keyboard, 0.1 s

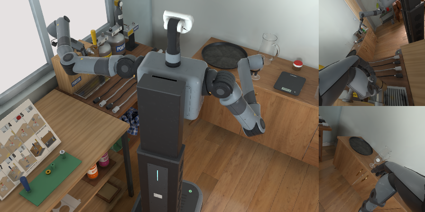R 509 1183 1490, 0 100 0, 32 0 95, 96, tips 17 -13 122, 29 106 123, 6 107 125, -18 107 121. L -483 1120 1607, 0 100 0, -100 0 -2, 27, tips 19 -22 124, 25 -67 125, 6 -66 125, -14 -43 57. Base. Camera 1395, 0 68 73, 100 1 0

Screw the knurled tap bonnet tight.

L> d1 q6 z3 thumb 0 2 0 middle 0 -1 0 B 0 0 -0.1
